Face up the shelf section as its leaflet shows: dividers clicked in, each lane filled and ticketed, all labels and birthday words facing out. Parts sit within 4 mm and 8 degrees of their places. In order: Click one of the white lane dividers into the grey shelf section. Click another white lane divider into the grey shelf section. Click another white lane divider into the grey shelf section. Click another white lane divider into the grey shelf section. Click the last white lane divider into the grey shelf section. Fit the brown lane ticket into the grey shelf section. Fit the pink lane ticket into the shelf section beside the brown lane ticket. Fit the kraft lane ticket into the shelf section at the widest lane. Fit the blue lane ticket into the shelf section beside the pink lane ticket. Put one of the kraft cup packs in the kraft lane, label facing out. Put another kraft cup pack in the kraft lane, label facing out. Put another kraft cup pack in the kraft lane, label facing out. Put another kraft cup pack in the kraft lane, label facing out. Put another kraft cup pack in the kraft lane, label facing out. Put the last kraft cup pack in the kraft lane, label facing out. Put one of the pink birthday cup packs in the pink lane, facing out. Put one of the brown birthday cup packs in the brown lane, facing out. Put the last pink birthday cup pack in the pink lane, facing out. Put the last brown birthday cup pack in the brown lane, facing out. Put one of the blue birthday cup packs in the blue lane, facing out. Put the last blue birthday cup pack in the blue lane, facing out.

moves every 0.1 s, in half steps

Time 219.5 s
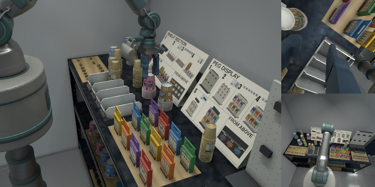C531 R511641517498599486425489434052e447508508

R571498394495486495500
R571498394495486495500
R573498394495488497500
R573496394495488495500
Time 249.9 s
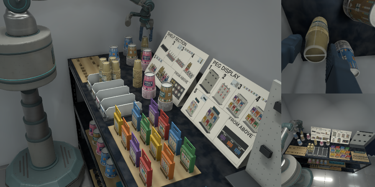C531 R506656692488597520401489495052e434554641

R500504498
R500498498
R499498498
hold
R497496497500500500488
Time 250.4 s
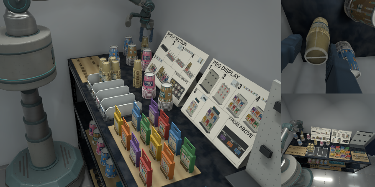C531 R506657691488597520401489495052e434555641

hold
hold
hold
hold
hold
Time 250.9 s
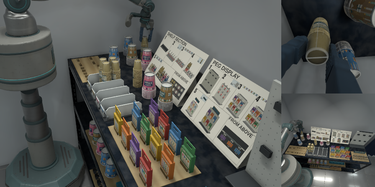C531 R506657691488597520401489495042e434555641

R497490497
R497478497
R499456498
R498434500
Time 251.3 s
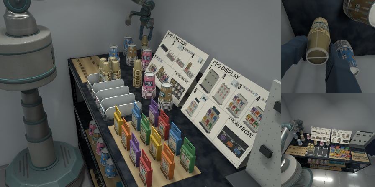C531 R506653691488597520401489495042e434552641

R496428499
R496440499
R497464497
R499484498
